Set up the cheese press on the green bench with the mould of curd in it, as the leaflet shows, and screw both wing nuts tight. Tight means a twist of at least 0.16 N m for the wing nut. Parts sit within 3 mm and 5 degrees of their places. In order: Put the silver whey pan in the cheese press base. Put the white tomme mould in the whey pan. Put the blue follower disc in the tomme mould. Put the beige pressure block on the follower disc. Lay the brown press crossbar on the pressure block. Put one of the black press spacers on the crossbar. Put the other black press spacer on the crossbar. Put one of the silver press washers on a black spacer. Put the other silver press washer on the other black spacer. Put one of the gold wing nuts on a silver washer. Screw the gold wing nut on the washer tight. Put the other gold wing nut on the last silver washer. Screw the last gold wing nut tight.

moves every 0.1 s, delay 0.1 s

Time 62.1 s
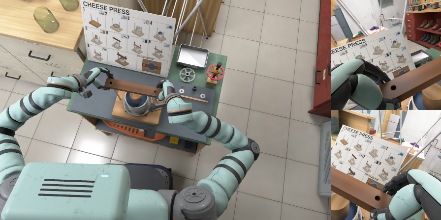C573 R493710332452587515521494598031t513517605i517560606m503560605e570707275 L445710342550586494479505402031t513482604i517439605m503439605e355700291

R501514499 L500514499
R500517499 L499517499
R500518499 L499518500
R500517499 L499518500
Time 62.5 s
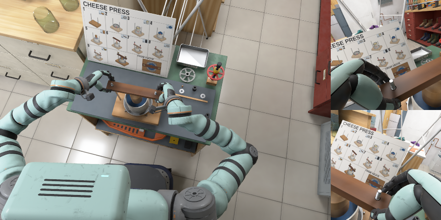C573 R493717333452587515521494598031t513517605i517560606m503560605e569712271 L445717343550586494479505402031t513482604i517439605m503439605e356705289

R500513499 L500513499
R501509499t501515496i500490497m500495498 L500508499t501485497i500510498m501505499
R501504499t500505499i500496499m500498499 L500504499t500495499i500503499m500502499
R500501499t500499500i500501500m500501500 Lt500501500i500499500m500499500
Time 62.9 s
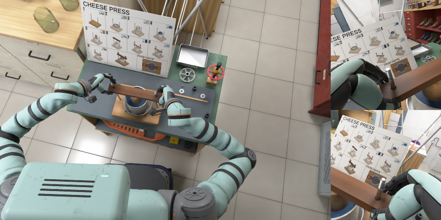C573 R493722333452587515521494598032t513516604i518560605m503560605e569714269 L445722343550586494479505402031t513483605i518439605m503439605e356707287

Rt500499500i500502500m500502500 L499499499t500501500i500499500
R502499498t500499500i500502500m500502500 L498499499t500502500i500498500m500498500
R509495497t500498500i500502500m500502500 L490495501t500502500i500498500m500497500
R517490496t500495500i500506500m500505500 L483490502t500506500i500494500m500494500
